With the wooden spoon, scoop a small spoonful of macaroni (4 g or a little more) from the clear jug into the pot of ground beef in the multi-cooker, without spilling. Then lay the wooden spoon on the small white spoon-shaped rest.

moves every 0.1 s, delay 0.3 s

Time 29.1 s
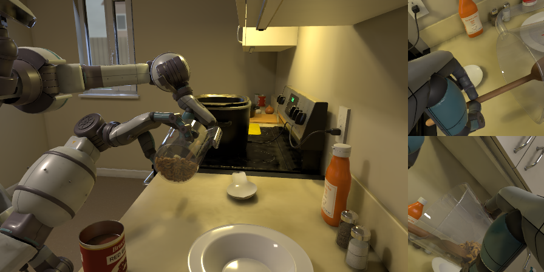C515 R484553402573554458551416481101t521499653i530623655m506619654e387606341 L493566444481596478402485516000t525456633i527432635m509445579e447514574

L500510498490500501500
R500500500502500500500 L500512502490500501500
R500499500503500499500 L500512505489500501500
R499499500504500499500 L500512508490500502500
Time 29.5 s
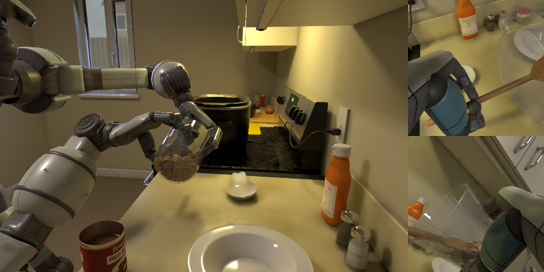C515 R484553402573554458551416481101t521499653i530623655m506619654e387606341 L492569442479591463403485518000t525456633i527432635m509445579e443520579

R499500500505500499500 L501509510491500502500
R499500499505500499500 L502505510493500501500
R499499499505500499500 L502502512495499500500
R500499499507500499500 L502496514
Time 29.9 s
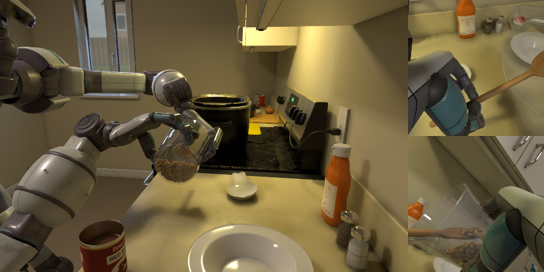C515 R484553402573555460550417477101t520499653i530623655m506619654e387607343 L492574444477584450403486521000t525456633i527432635m509445579e437526586

R500500500507501499500 L501492515500500500500e491493510
R499500499507501499500 L502488516502500500500e493489508
R499501499507500499500 L502487516e493490507
R499501500506500499500 L502488512502500500500
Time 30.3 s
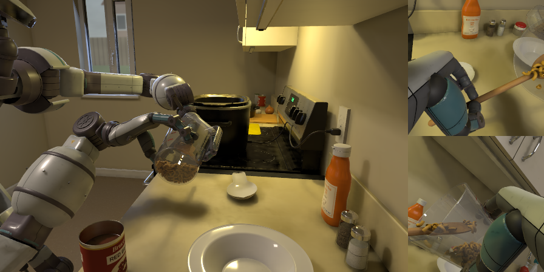C515 R484553402574558465549419470101t520499653i530623655m506619654e386609345 L493573449477581445403487521000t525456633i527432635m509445579e432526591

R500500500504500499500e499501501 L501492509
R500500500502500499500e500499498 L501496505
hold
R500499500
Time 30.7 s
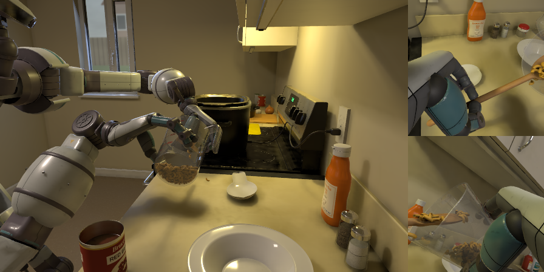C515 R484554402575560471548421462101t520499653i530623655m506619654e385610346 L494569455478582448403486520000t525456633i527432635m509445579e430523594

hold
hold
hold
R500500500501500500500 L499496500503500500500
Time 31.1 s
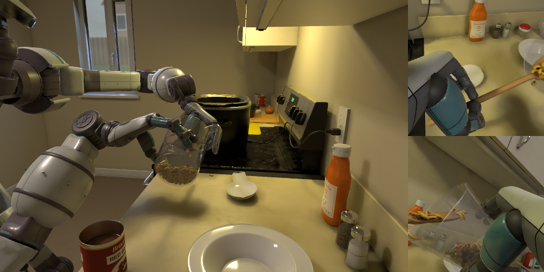C515 R484554402575560471548421461101t520499653i530623655m506619654e385610346 L494568456477582448403486520000t525456633i527432635m509445579e430522594

R500500500502500500500 L499491500506500499500
R499500499503500500500 L500485499509500498500
R499500499504500499500 L500482499512500498500
R499500500504500499500 L499481498512500499500
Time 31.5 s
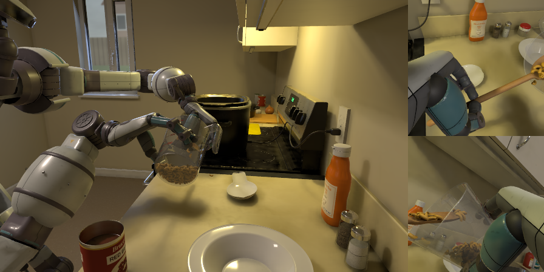C515 R484554402575560472548422460101t520499653i530623655m506619654e385610346 L494567456478584450403486520000t525456633i527432635m509445579e431521593

R500500500504500499500 L499483497511501499500
R500500500504500499500 L500484496511501499500
R500500500503500499500 L500485495510500499500e514481483
R499500499503500500500 L499486495509500499500
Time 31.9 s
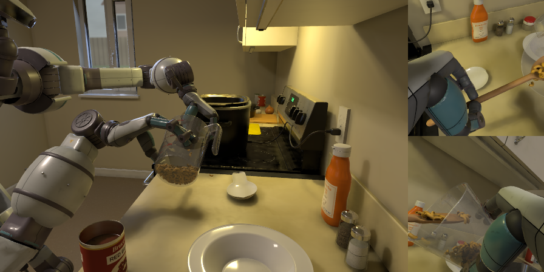C515 R484554402575561475547424456101t520499653i530623655m506619654e384612348 L494560456480591464403485517000t525456633i527432635m509445579e436514588

R499500499503500500500 L499488496508500499500
R499499501503500499500 L499490496506500499500
L500494498504500499500
L500497499
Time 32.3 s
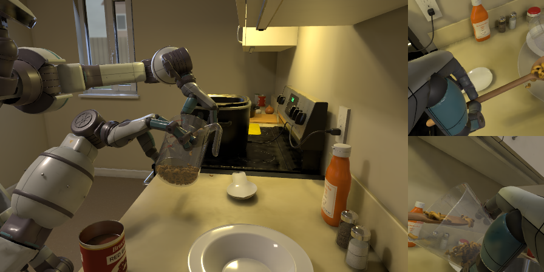C515 R484554402576562478547426452101t520499653i530623655m506619654e383613349 L494554455481596478403484516000t526456633i527432635m509445579e442507581

L500499500501500500500t502484493i504519486
hold
hold
R500500500
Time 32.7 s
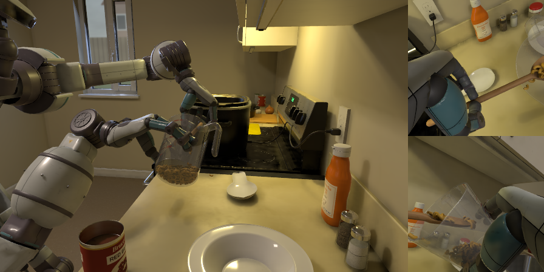C515 R484554402576561480546426451101t520499653i530623655m506619654e383613349 L494552454482597483402485515000t526456633i527432635m509445579e443506579

hold
hold
hold
hold
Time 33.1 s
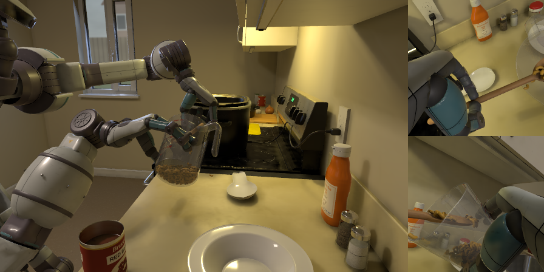C515 R484555402576561479546426451101t520499653i530623655m506619654e383613349 L494552454482597483402484515000t525456633i528432635m509445579e443506579

L501497506499500500500
L502494512
L502490519498500500500
L502488523
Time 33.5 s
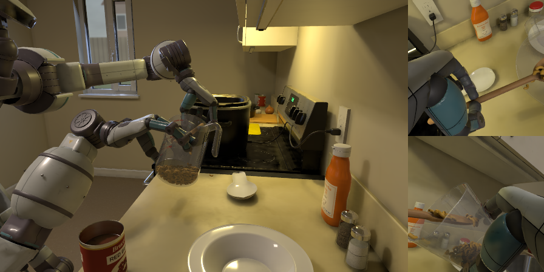C515 R484555402576561480546426451101t520499653i530623655m506619654e383613349 L494552455482597483402484515000t525456633i528432635m509445579e443506580

L503488527498500500500e482498520
L504487528498500501500e481498521
L504486529498500501500e480498521
L503486530
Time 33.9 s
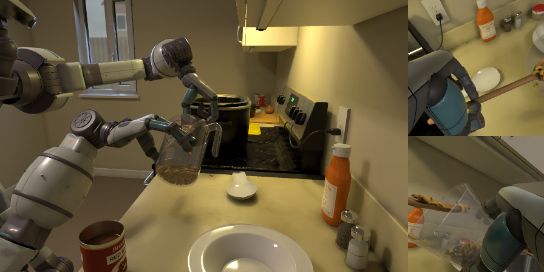C515 R484555402576561480546426451101t520499653i530623655m506619654e382613349 L495548463482597481402485515000t525456633i528432635m509445579e436506587

L503481531499499500500
R499501501501500500500 L502481532498499501500
R498500505503500500500 L501479534498498500500
R497502511506501499500 L501479536499497500500
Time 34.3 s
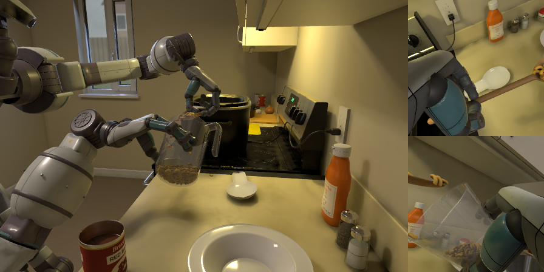C515 R484554402576561480546426451101t520499653i530623655m506619654e382613349 L497542476482596478402485515000t525456633i528432635m509445579e428505595

R496506518509501498500e501511521 L501481539500497500500e477496517
R494509524513501497500e499514528 L501485541500497500500e475498517
R493510529515501497500e496517535 L500489542500497501500e474502518
R492511531516501497500e493518540 L500492544500497501500e474504517
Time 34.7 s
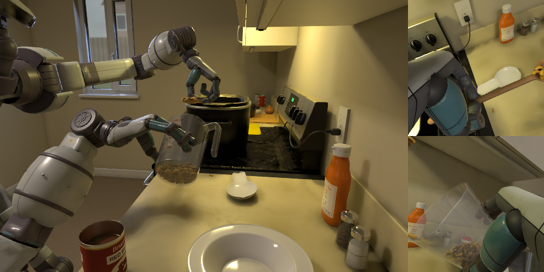C515 R483556406577562483545429446101t520499653i530623655m506619654e382616355 L497533491482595476402485512000t525456633i528432635m509445579e418505603

R492513532517502497500e490517539 L501495545500497500500e473505516
R492513531517502497500 L502497546500497500500e474505515
R492513531517501497500 L502498546500497500500
R492514530517501497500 L501500546500497500500
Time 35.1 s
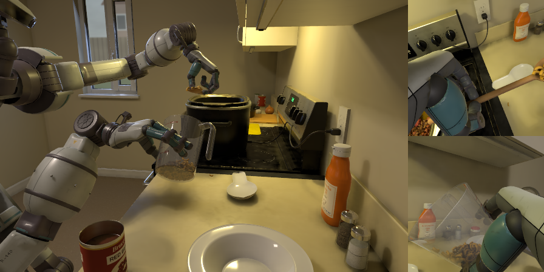C515 R481561419579561496542442430101t520499653i530623655m506619654e379624371 L498529510483595475401485508000t525456633i528432635m509445579e406506611

R492515531517501496500e480512534 L501500546500497500500
R492515531518501496500e479511530 L501500546500497500500
R492516530518501497500e478510530 L501500546500496500500
R492516530517501497500e477509529 L501500546501496500500
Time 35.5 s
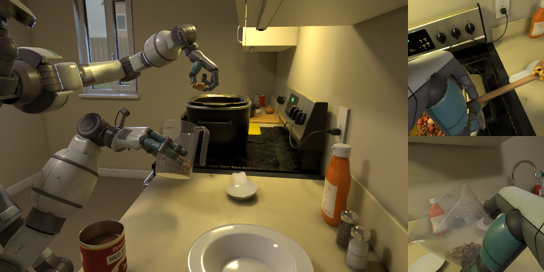C515 R477567433582556510538460416101t520499653i530623655m506619654e371630387 L498528530485595474401485503000t525456633i528432635m509445579e395509616

R491517530517501497500e476507527 L501500547501497500500
R492518528516501497500e475506523 L501500546500497500500
R493521525514501497500e476505517 L501500546500497500500
R495522519511501498500e478504510 L502500546500497500500
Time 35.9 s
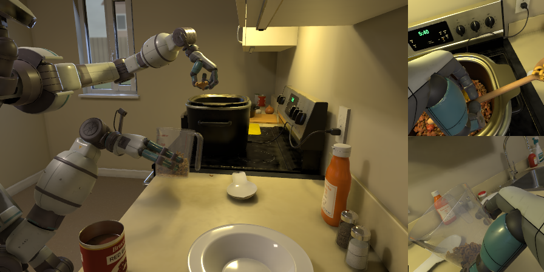C515 R474574447585548523535482408101t520499653i530623655m506619654e361634399 L499528550486595473401485498000t525456633i528432635m509445579e386511620

R497520511507500499500e483503502 L502500545501497500500
R498517504e488502496 L503500542501497500500
R499515500e491501494 L503501540501498500500
R500511499500500500500e494501494 L503502538501498500500
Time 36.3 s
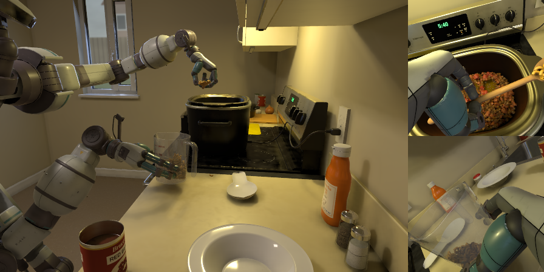C515 R471582457587539530533499406101t520499653i530623655m506619654e352635404 L500528570487595472401485494000t525456633i528432635m509445579e379512622

R500506500e497500497 L503503536502499500500
Re499500499 L504503533
R500501500 L504502528502500500500
L504503523
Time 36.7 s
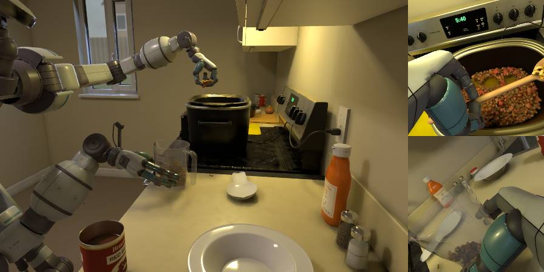C515 R471588457587539531533500406101t521499653i530623655m506619654e349636402 L501529588488595473402485490000t525456633i528432635m509445579e377513623

L503502517
L502501512501500500500
L501500506
Rt500530500
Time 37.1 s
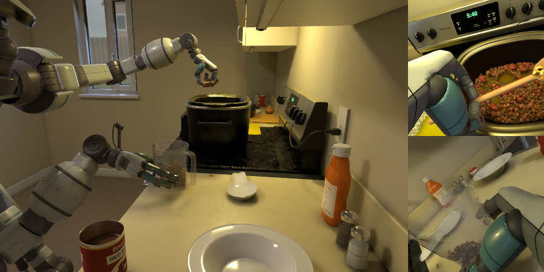C515 R471588457587539531533500406101t521499653i530623655m506619654e349636401 L503530600488596475402485490000t525456633i528432635m509445579e377513623

hold
hold
hold
hold
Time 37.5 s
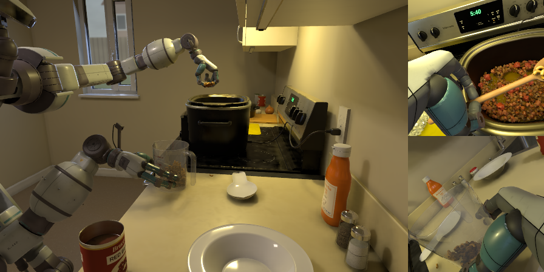C515 R471588457587539531533500406101t521499653i530623655m506619654e349636401 L503530602487596475402485490000t525456633i528432635m509445579e377513623

hold
L501500500
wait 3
R500500500500500500500
Rt499530500
hold
hold
Rt499518501i500491502m500493500 L503496501503501498500
Rt500503500i500498500m500499500 L506492501507502496500
Rt500499500i500501500m500501500 L508488500512504495500
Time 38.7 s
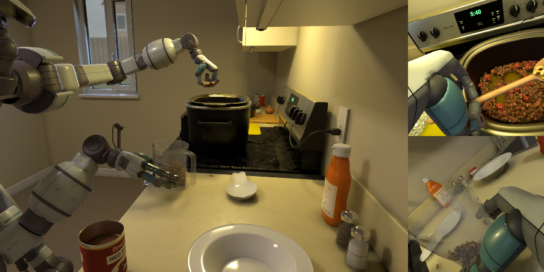C515 R471588457587538531533500406101t521499653i530623655m506619654e349636401 L503530602488596476402485490000t525456633i528432635m509445579e377513622

L509485499515505494500
Rt500500501m500501500 L509484498516505493500
Rt500500501i500499500m500501500 L508484496516505492500
Rt500498500i500501500m500504500 L507484494516505492500
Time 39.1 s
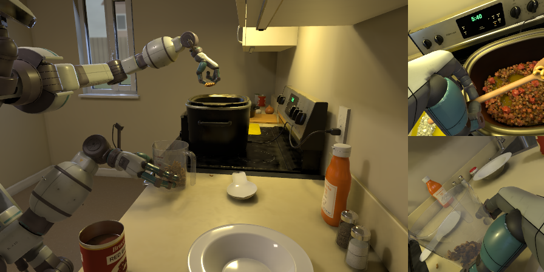C515 R471588457587538531533500406106t521497653i530626655m506620654e349636402 L506526603493599489401492493000t525456633i528432635m509445579e379512622

R499500500t501493499i500502499m500507500 L507484493517505492500
R495499498t501489498i500503499m500509500 L506485491517506492500
R488498496t500491498m500506500 L505486489516506492500
R481496493t500497500 L503487487516505492500
